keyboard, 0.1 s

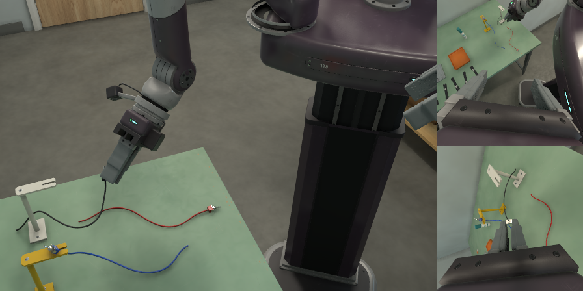R -199 606 607, -52 65 -56, 14 71 69, 12. L 281 390 535, -67 73 9, 35 20 91, 94. Camera 1638, 0 66 75, 100 0 0

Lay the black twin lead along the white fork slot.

R> a7 r6 w3 i7 q6 j4 x12
